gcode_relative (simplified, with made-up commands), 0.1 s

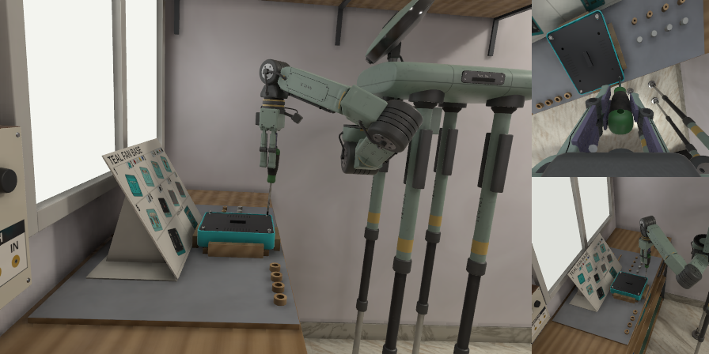R 533 131 1000, 0 0 -100, -35 -94 0, 31. Base. Camera 600 1152 1144, -5 -98 -19, -100 5 6

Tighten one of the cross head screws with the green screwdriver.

G91 G1 X0.0 Y0.0 Z1.0 A0.0 B0.0 C2.0 S22.7
